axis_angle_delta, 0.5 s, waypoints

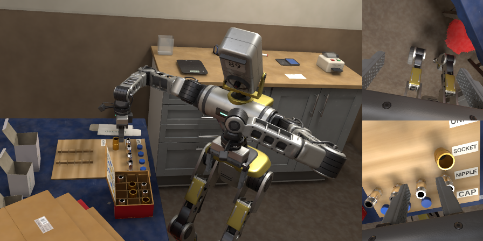R 273 -410 104, 1 1 -100, -68 -73 -1, 40. L 376 147 264, 0 0 -100, 0 -100 0, 110. Base. Camera 1248 521 995, -72 -47 -50, -59 80 11

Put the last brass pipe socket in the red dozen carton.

right position: -1.4 -4.5 -1.6; rotation: -0.82 0.53 -0.20 0.5
left position: 0.0 0.0 -0.1
base: 0.0 0.0 0.0
